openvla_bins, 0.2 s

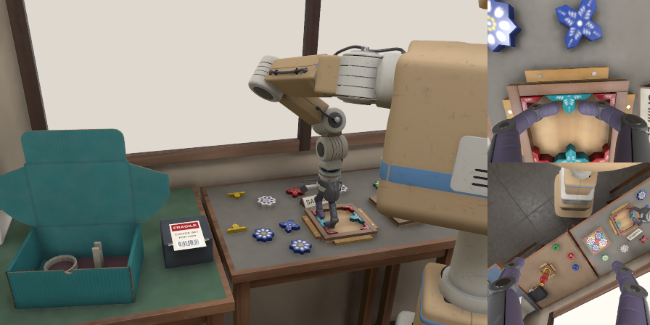R 659 -251 1058, 0 91 42, -93 -16 33, 126, tips 0 -74 146, 0 74 147. L 233 174 1323, 0 90 43, -24 -42 88, 24, tips 0 20 129, 0 -20 130. Base. Camera 732, 1 -90 -43

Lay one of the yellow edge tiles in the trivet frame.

128 128 128 128 128 128 255 128 128 128 128 128 128 128 122 125 128 128 128 48 128 128 128 128 128 128 128 128 128
